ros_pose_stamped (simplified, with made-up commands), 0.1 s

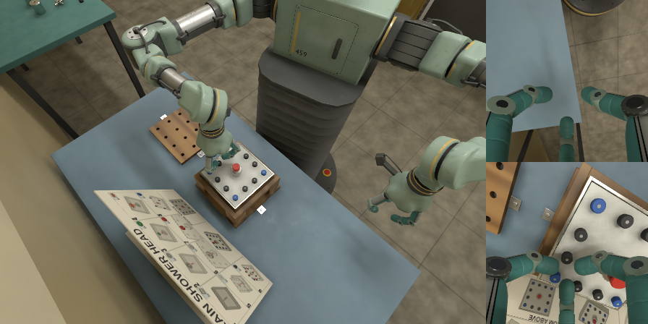R 459 -108 133, 0 0 -100, 30 95 0, 20, tips 0 -18 134, 16 9 133, -16 9 133. L 370 345 169, 0 0 -100, -100 -7 0, 39, tips 0 27 146, 24 -14 147, -24 -14 147. Base. Camera 744 160 818, -40 -26 -88, -52 85 -1
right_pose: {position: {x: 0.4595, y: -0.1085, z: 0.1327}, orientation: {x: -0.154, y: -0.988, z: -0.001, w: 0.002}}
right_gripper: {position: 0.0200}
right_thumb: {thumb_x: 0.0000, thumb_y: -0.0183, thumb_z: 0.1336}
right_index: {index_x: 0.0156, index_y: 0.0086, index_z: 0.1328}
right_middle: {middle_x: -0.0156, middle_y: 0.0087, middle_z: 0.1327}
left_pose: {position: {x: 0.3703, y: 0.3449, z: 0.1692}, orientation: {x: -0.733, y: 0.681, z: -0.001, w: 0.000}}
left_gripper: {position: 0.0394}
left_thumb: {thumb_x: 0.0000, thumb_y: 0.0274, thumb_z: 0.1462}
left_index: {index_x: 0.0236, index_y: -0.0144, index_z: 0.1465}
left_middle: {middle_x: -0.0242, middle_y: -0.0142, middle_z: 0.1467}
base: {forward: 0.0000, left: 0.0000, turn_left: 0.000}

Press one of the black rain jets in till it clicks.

right_pose: {position: {x: 0.4595, y: -0.1086, z: 0.1326}, orientation: {x: -0.154, y: -0.988, z: -0.001, w: 0.002}}
right_gripper: {position: 0.0047}
right_thumb: {thumb_x: 0.0000, thumb_y: -0.0110, thumb_z: 0.1406}
right_index: {index_x: 0.0094, index_y: 0.0051, index_z: 0.1342}
right_middle: {middle_x: -0.0095, middle_y: 0.0052, middle_z: 0.1341}
left_pose: {position: {x: 0.3703, y: 0.3447, z: 0.1693}, orientation: {x: -0.733, y: 0.681, z: -0.001, w: 0.000}}
left_gripper: {position: 0.0399}
left_index: {index_x: 0.0237, index_y: -0.0144, index_z: 0.1466}
left_middle: {middle_x: -0.0243, middle_y: -0.0147, middle_z: 0.1466}
base: {forward: 0.0000, left: -0.0001, turn_left: 0.000}
